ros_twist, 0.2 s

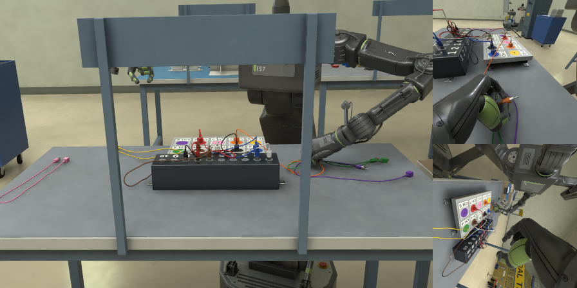R 397 -367 271, 65 57 -51, -65 76 1, 13, tips 15 27 124, 15 66 125, 6 43 74, -10 40 66, -22 39 59. L 260 200 19, -55 -29 -78, -47 88 0, 2, tips 17 -34 107, 19 -55 110, 7 -46 63, -10 -44 56, -22 -42 50. Base. Camera 1660 532 530, -85 -42 -31, -44 90 -2

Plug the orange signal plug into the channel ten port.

right_twist: {linear: {x: 0.000, y: 0.000, z: 0.000}, angular: {x: 0.00, y: 0.00, z: 0.00}}
right_gripper: {position: 0.013}
right_thumb: {thumb_x: 0.000, thumb_y: 0.000, thumb_z: 0.000}
right_index: {index_x: 0.000, index_y: 0.000, index_z: 0.000}
right_middle: {middle_x: 0.000, middle_y: 0.000, middle_z: 0.000}
right_ring: {ring_x: 0.000, ring_y: 0.000, ring_z: 0.000}
right_little: {little_x: 0.000, little_y: 0.000, little_z: 0.000}
left_twist: {linear: {x: -0.073, y: -0.076, z: 0.137}, angular: {x: -0.07, y: 0.14, z: 0.00}}
left_gripper: {position: 0.000}
left_thumb: {thumb_x: 0.000, thumb_y: 0.000, thumb_z: 0.000}
left_index: {index_x: 0.000, index_y: 0.000, index_z: 0.000}
left_middle: {middle_x: 0.000, middle_y: 0.000, middle_z: 0.000}
left_ring: {ring_x: 0.000, ring_y: 0.000, ring_z: 0.000}
left_little: {little_x: 0.000, little_y: 0.000, little_z: 0.000}
cmd_vel: {linear: {x: 0.000, y: 0.000}, angular: {z: 0.00}}
